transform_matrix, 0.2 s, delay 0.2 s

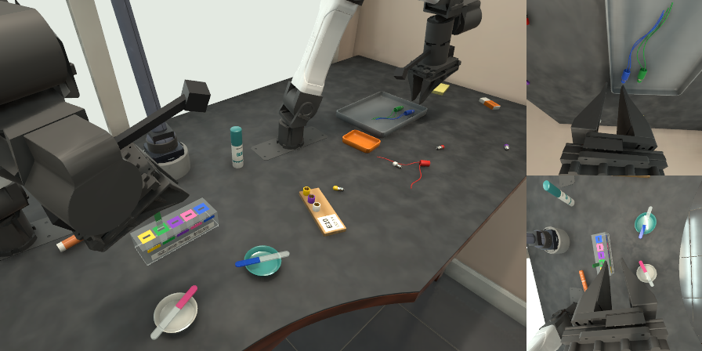R 293 -64 177, -25 45 -86, 97 17 -20, 23. L 151 655 66, 4 22 -97, -99 11 -1, 23. Camera 623 -146 447, -66 43 -61, 54 84 0
right matrix: -0.054 0.966 -0.254 0.293 0.877 0.167 0.450 -0.064 0.477 -0.198 -0.856 0.177; gripper: 0.023
left matrix: -0.104 -0.994 0.037 0.151 -0.968 0.110 0.224 0.655 -0.227 -0.013 -0.974 0.066; gripper: 0.023

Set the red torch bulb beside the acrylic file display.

right matrix: -0.054 0.966 -0.254 0.293 0.878 0.167 0.449 -0.064 0.476 -0.199 -0.856 0.177
left matrix: -0.165 -0.986 0.031 0.243 -0.983 0.167 0.074 0.618 -0.078 -0.018 -0.997 0.068; gripper: 0.022
